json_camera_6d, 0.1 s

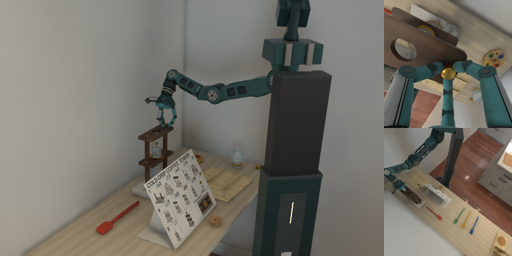R -138 -22 2216, -3 94 35, 54 -28 80, 21, tips 0 -18 151, 16 9 151, -17 10 152. Base. Camera 1094, 3 -94 -35
{"arm": {"position": [-0.138, -0.022, 2.216], "rotation": [-0.842, -0.216, 0.494, 0.539, -0.278, 0.795], "gripper": 0.021, "thumb": [0.000, -0.018, 0.151], "index": [0.016, 0.009, 0.151], "middle": [-0.017, 0.010, 0.152]}, "base": [0.000, 0.000, 0.000]}

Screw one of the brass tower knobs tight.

{"arm": {"position": [-0.138, -0.023, 2.217], "rotation": [-0.614, -0.298, 0.731, 0.789, -0.191, 0.584], "gripper": 0.004, "thumb": [0.000, 0.004, 0.138], "index": [-0.013, -0.008, 0.130], "middle": [0.014, -0.008, 0.129]}, "base": [0.000, 0.000, -0.001]}
